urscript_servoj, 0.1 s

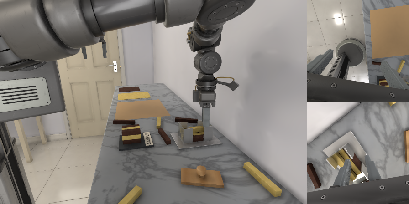R joints 104 31 -116 94 -70 9 12, 565 -268 98, 4 -1 -100, -64 -77 -1, 32. L joints 157 54 -120 140 -79 43 -140, 323 343 323, 0 0 -100, 76 -65 0, 110. Torso joints 755. Base. Camera 138 -667 352, 45 84 -30, 87 -49 -3
servoj([1.8228, 0.5429, -2.0239, 1.6455, -1.2296, 0.1487, 0.2125]) # right
rq_move(180) # right
servoj([2.7354, 0.9413, -2.1005, 2.4489, -1.3829, 0.7581, -2.4431]) # left
rq_move(0) # left
set_torso([0.755])
set_base([0.000, 0.000, 0.0000])

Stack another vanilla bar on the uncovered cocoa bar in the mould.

servoj([1.8184, 0.6154, -2.0174, 1.6559, -1.2403, 0.1181, 0.3168]) # right
set_base([0.000, 0.000, 0.0005])
